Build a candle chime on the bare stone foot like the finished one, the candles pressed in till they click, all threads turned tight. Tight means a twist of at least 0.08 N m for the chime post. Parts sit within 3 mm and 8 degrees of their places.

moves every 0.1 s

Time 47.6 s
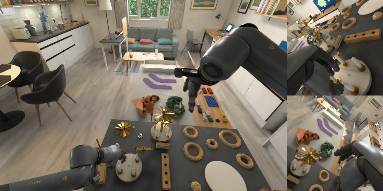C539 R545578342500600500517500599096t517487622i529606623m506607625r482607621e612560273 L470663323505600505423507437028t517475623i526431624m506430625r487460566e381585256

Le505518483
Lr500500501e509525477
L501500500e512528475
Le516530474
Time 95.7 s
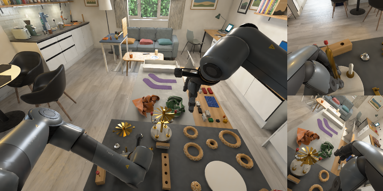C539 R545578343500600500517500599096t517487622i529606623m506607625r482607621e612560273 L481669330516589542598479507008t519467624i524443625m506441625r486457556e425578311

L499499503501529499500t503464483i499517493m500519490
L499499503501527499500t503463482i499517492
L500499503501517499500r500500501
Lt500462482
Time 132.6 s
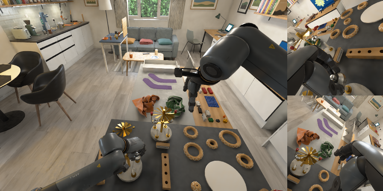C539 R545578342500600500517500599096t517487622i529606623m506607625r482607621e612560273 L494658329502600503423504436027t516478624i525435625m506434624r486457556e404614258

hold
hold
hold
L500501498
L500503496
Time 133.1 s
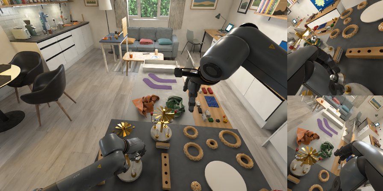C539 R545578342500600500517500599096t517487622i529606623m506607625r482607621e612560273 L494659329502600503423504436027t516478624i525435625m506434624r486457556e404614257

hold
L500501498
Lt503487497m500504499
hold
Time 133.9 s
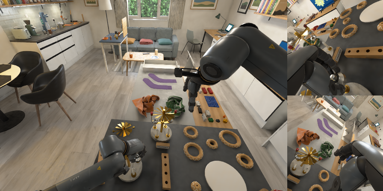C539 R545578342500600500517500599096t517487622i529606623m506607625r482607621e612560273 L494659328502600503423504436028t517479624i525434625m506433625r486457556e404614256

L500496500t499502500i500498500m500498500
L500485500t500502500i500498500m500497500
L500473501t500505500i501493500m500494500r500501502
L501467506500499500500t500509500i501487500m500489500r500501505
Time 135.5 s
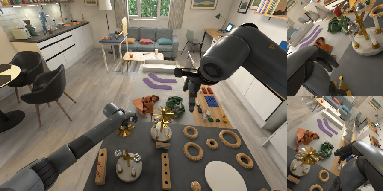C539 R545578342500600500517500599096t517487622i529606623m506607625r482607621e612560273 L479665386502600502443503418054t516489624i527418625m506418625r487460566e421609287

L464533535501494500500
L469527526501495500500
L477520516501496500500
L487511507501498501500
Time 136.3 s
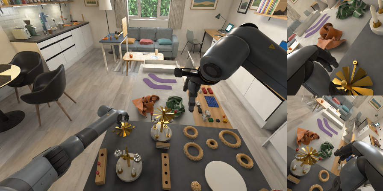C539 R545578343500600500517500599096t517487622i529606623m506607625r482607621e612560273 L466678398502600503450503414054t516489624i527418625m506418625r487460566e429606295

Lt501492500i499508500m500508500
Lt500498500i500501500m500501500
Lt500493499i500503499m500503499r500500499
Lt500497500i500504500m500504500r500500501
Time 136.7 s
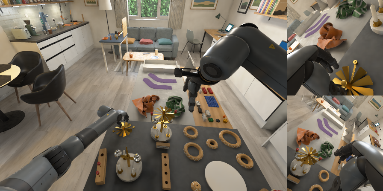C539 R545578342500600500517500599096t517487622i529606623m506607625r482607621e612560273 L466678398502600503450503414046t517484624i526422625m506422624r487460566e429606295

Lt500496500m500505500
Lt500496500i500505500m500504500r500500501
Lt500495499r500500499
Lt501489498i500505499m500504499r500500497
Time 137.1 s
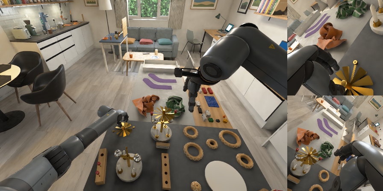C539 R545578342500600500517500599096t517487622i529606623m506607625r482607621e612560273 L466678398502600503450503414035t517479624i526428625m506427624r487460567e429606295

Lt500499500i500501500m500501500r500500499
L500501500t500496500i500503500m500503500r500500499
L499510500t499505501i500498500m500499501r500500502
L499520500
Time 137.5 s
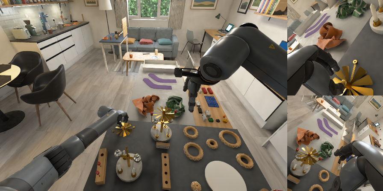C539 R545578342500600500517500599096t517487622i529606623m506607625r482607621e612560273 L466680399502600503450503414028t517474623i526430625m506430624r487460566e430606295

L499524499r500500501
L500522500
L500513500
L500503500501500500500
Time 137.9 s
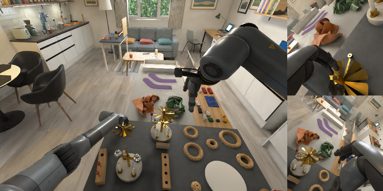C539 R545578342500600500517500599096t517487622i529606623m506607625r482607621e612560273 L465689398502600503450503414033t517478624i526428624m506428625r487460567e436605297

L500500499
hold
Lt500497500i500502500m500503500
Lt500494500i500504500m500505500
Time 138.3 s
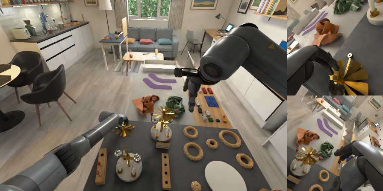C539 R545578343500600500517500599096t517487622i529606623m506607625r482607621e612560273 L465689398502600503450504414033t517478624i526429624m506429625r487460567e436606297

L501499499m500505500
L501499499499500500500t500495500i500504500m500505500
Lt500496500i500504500m500505500
Li500504500m500505500
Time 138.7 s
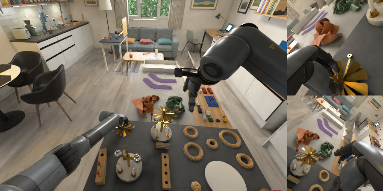C539 R545578342500600500517500599096t517487622i529606623m506607625r482607621e612560273 L466688398502600502450503414020t517471624i525433624m506435625r487460567e436606297

Lt500496500i500504500m500505500
Lt500496500i500504500m500506500
Lt500496500i500504500m500506500
Lt500501500i500504500m500503500
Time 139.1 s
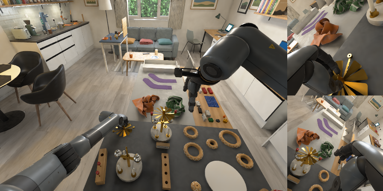C539 R545578342500600500517500599096t517487622i529606623m506607625r482607621e612560273 L466688398502600502450503414012t517468624i525438624m506441625r487460567e436605297

Lt500501500i500504500m500500499
Li500504500
Li500505500
Lt501491498i500502499m500505499
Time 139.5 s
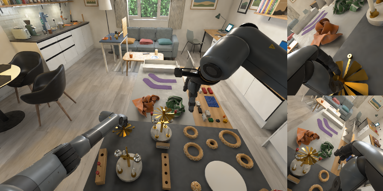C539 R545578342500600500517500599096t517487622i529606623m506607625r482607621e612560273 L466688398502600502450503414012t516470624i525442625m506441625r487460567e436606297

Lt502480494i499507497m500510496r500500497
Lt503478492i499508496m500511495
L500498500t503476491i499510496m500511495r500500497
L500486499t503476490i499512495m500512494r500500497
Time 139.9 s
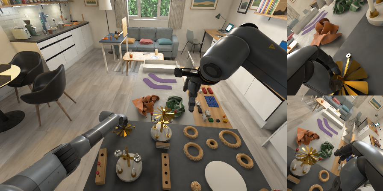C539 R545578342500600500517500599096t517487622i529606623m506607625r482607621e612560273 L466688398502600502450503414008t517466623i525442624m506442624r487460564e435606297

L500472498t502477491r500500497
L501457494500502500500r500500497
L503447488500503500500t502476490i499513495m500513493r500500497
L505444479500504500500t503472488i499514494m500515492
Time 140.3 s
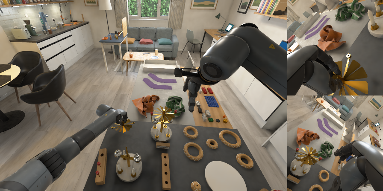C539 R545578342500600500517500599096t517487622i529606623m506607625r482607621e612560273 L466671395502600503448503415007t517466623i525442624m506442624r487460560e423606291

L507446472500506500500t504469486i499516493m500516491r500499497e464494483
L508449465500507500500t504468485i499517493m500517491e466492483
L510453461499508500500
L511457457499509499500r500499499
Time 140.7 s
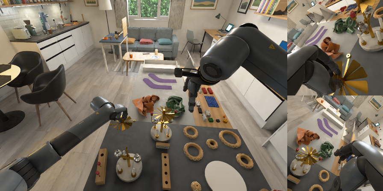C539 R545578342500600500517500599096t517487622i529606623m506607625r482607621e612560273 L469649381501600504440504420007t517466623i525442624m506442625r487459557e408604283

L512461453499510499500
L512465450499511500500
L512468449499511500500
L513472446499511500500
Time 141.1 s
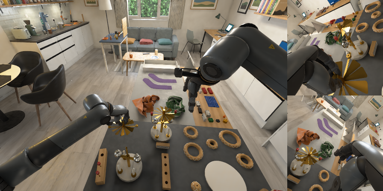C539 R545578342500600500517500599096t517487622i529606623m506607625r482607621e612560273 L474634360502600504428504430007t517465623i525442624m506442625r487458557e398600275

L514477445499512500500
L514483446499512500500
L512491450499511500500
L509501464499508500500
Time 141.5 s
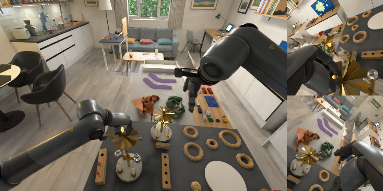C539 R545578343500600500517500599096t517487622i529606623m506607625r482607621e612560273 L480626337502600504418504443007t517465623i525442624m506442625r487458557e391597266

L506509478
L503508490499502499500
hold
Lm500518490r500499499
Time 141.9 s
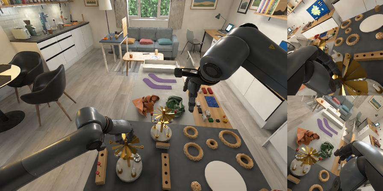C539 R545578342500600500517500599096t517487622i529606623m506607625r482607621e612560273 L481629331503600503415504447007t517465623i525442624m506442625r487458557e390598263

L500500500499500500500
hold
hold
L499506499503504499500
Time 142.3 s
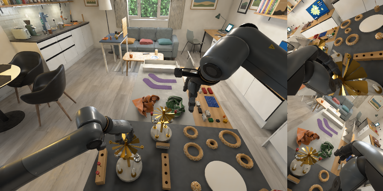C539 R545578342500600500517500599096t517487622i529606623m506607625r482607621e612560273 L481629331503600502415503447007t517465623i525442624m506442625r486457556e390598263

L498511498505507498500
L498509498
L499503499501502499500
hold
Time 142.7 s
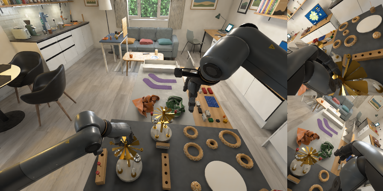C539 R545578342500600500517500599096t517487622i529606623m506607625r482607621e612560273 L481632331505600506412507453007t517465623i525442624m506442625r486457556e389597260

hold
hold
L501500501
hold
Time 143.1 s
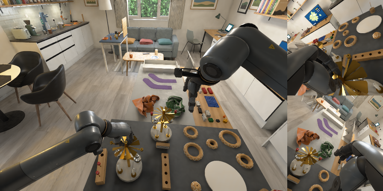C539 R545578342500600500517500599096t517487622i529606623m506607625r482607621e612560273 L481632331505600506412507453007t517465623i525442624m506442625r486457556e389597260

hold
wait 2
L500501500
L500505499
L500509499
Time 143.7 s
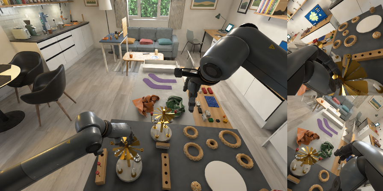C539 R545578342500600500517500599096t517487622i529606623m506607625r482607621e612560273 L481634331505600506412508453007t517465623i525442624m506442625r486457556e389598260

L500507500
L500503500t503469486
hold
hold
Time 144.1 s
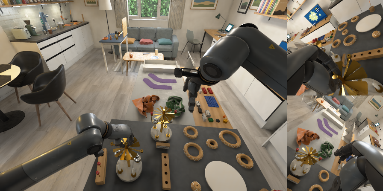C539 R545578342500600500517500599096t517487622i529606623m506607625r482607621e612560273 L481635331505600506412507453007t516466623i524442624m506442625r486457556e390598260

L500503500
L500506500
L500507500
L500507500m500519489
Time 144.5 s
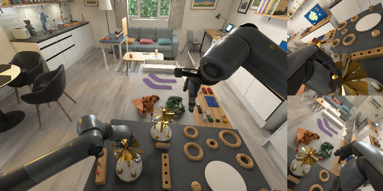C539 R545578342500600500517500599096t517487622i529606623m506607625r482607621e612560273 L481638331505600506412508453007t516466623i524442624m506442625r486457556e390599259

hold
hold
hold
Lt502484494i499509497m500510495
Lt500501500i500501500m500501500
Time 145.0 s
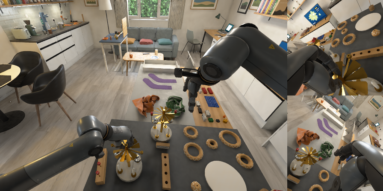C539 R545578342500600500517500599096t517487622i529606623m506607625r482607621e612560273 L481638331505600506412508453007t516466623i525442624m506442625r486457556e390599259

L500499500i500499500m500499500
Lt500501500i500498500m500498500
L500498500t500501500i500498500m500498500
L500497500t500502500i500497500m500497500
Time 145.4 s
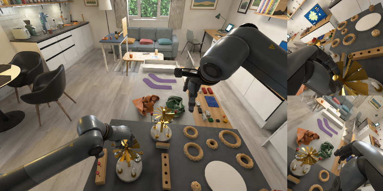C539 R545578342500600500517500599096t517487622i529606623m506607625r482607621e612560273 L481638331505600506412508453013t516469623i525439625m506440625r486457556e390599259

L500489499t500508500i501491500m500490500r500502504
L498482499500501500500t500510500i501489500m500489500r500501505
L489482499500506500500t500508500r500501505
L476487499500512501500r500501506
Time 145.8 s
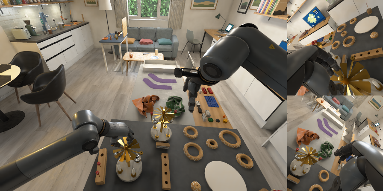C539 R545578342500600500517500599096t517487622i529606623m506607625r482607621e612560273 L477631331505600506409507459032t516478623i526429625m506429625r487458561e387595260

L461495497499519501500r500501505e482471491
L450504497498524500500r500501504e485475489
L448515497498526500500r500501503e490484491
L451525497499526500500
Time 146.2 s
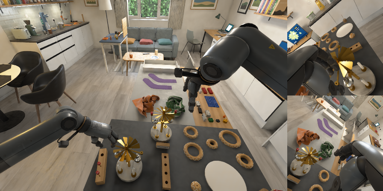C539 R545578343500600500517500599096t517487622i529606623m506607625r482607621e612560273 L457635329506600503400506493034t516479623i526428625m506428625r487460566e381585256

L459535497499522500500r500500501
L466544497499517501500
L476549498499512501500
L485549499499508501500
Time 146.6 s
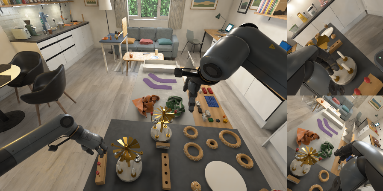C539 R545578342500600500517500599096t517487622i529606623m506607625r482607621e612560273 L444654329506600501401506516034t516479623i526428625m506428625r487460567e383589256

L493540499
L497529499500502501500
L499515499
hold
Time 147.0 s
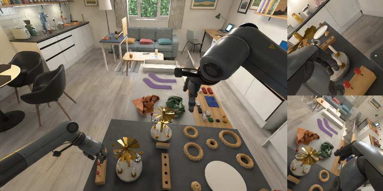C539 R545578342500600500517500599096t517487622i529606623m506607625r482607621e612560273 L443664328506600500402506519034t516479623i526428625m506428625r487460567e386594257

hold
hold
hold
L499510499t501498500i500501500m500502499
L498521499t501493499i500503499m500504498r500500498
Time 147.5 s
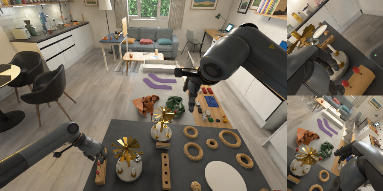C539 R545578342500600500517500599096t517487622i529606623m506607625r482607621e612560273 L442668328505600500402505518033t517478623i526428625m506429624r487460567e386595257

L499524499500499499500t501498500i500501500m500502500r500500499
L499520499m500499500r500500501
L499513499500500500500m500498501r500500501
L500504500
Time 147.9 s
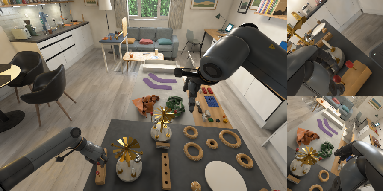C539 R545578342500600500517500599096t517487622i529606623m506607625r482607621e612560273 L442675328506600500402506518030t517476623i526429625m506430624r487460567e389598257

hold
hold
Lt500498500i500503500m500503500
Lt500496500i500505500m500505500
Lm500505500
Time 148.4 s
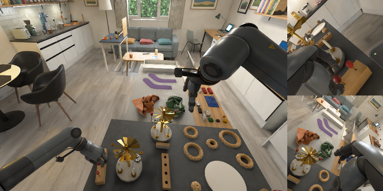C539 R545578342500600500517500599096t517487622i529606623m506607625r482607621e612560273 L442675328506600500402506518027t517475623i525431625m506432625r487460567e389598257

Lt499496500i500505500m500505500
Lt499497500i500505500m500505500
Lt500497500i500505500m500505500
Lt500497500i500505500m500505500
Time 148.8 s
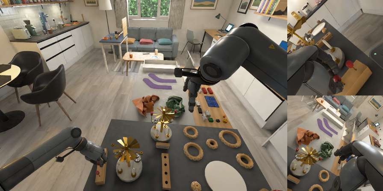C539 R545578342500600500517500599096t517487622i529606623m506607625r482607621e612560273 L442675328506600500402506518017t517471623i525437625m506438625r487460567e389598257

Lt500496500i500505500m500505500
Lt500496500i500505500m500505500
Lt500496500i499505500m500505500
Lt500499500i500501500m500501500
